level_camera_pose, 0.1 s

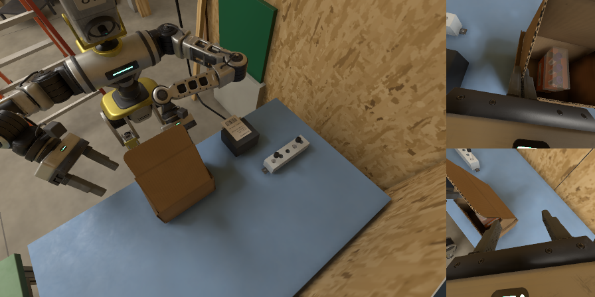R -284 484 201, 73 65 -23, 6 -39 -92, 77. L -113 660 375, 44 66 -61, -82 1 -57, 2. Base. Camera 1656, 0 86 50, 100 1 0
R429621300573565477506461408077 L472665344544566439418501443002 B500500500

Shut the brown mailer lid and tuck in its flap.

R435618301574566485521457412082 L472665344544566439418501443000
